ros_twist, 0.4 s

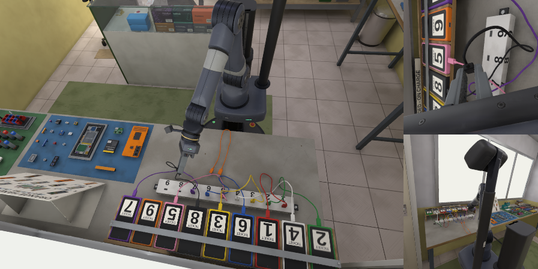R 578 -181 145, 69 -25 -68, -72 -33 -60, 15. Base. Camera 890 9 908, -52 -14 -84, -14 99 -8

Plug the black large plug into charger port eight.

twist: {linear: {x: 0.068, y: -0.032, z: -0.065}, angular: {x: -0.14, y: 0.06, z: 0.18}}
gripper: {position: 0.000}
cmd_vel: {linear: {x: 0.000, y: 0.000}, angular: {z: 0.000}}
